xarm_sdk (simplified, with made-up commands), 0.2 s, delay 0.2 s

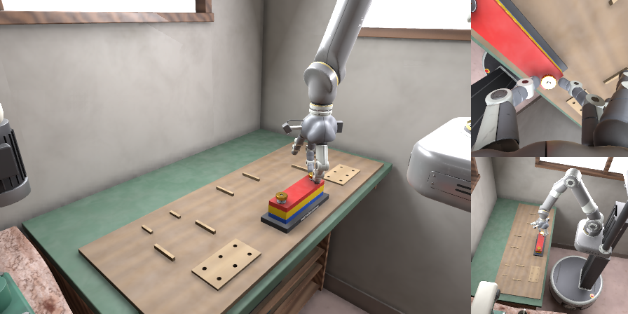R 456 -33 101, 0 0 -100, 77 -64 0, 35, tips 0 -31 176, 30 124 157, 0 28 178, -30 124 158. Base. Camera -1 708 516, 67 -62 -40, -68 -73 0
arm.set_servo_cartesian([456.4, -32.7, 101.5, 179.9, 0.1, 50.0])
arm.set_gripper_position(195)
arm.move_thumb(0.0, -30.5, 175.7)
arm.move_index(30.3, 124.5, 156.9)
arm.move_middle(0.0, 27.7, 178.2)
arm.move_ring(-30.3, 123.8, 157.8)
base.move(0.0, 0.0, 0.0)

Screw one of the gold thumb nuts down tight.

arm.set_servo_cartesian([456.4, -30.9, 101.3, 179.8, 0.2, 100.3])
arm.move_thumb(0.0, -30.9, 175.6)
arm.move_index(30.3, 124.4, 157.0)
arm.move_middle(0.0, 27.3, 178.2)
arm.move_ring(-30.3, 125.6, 156.7)
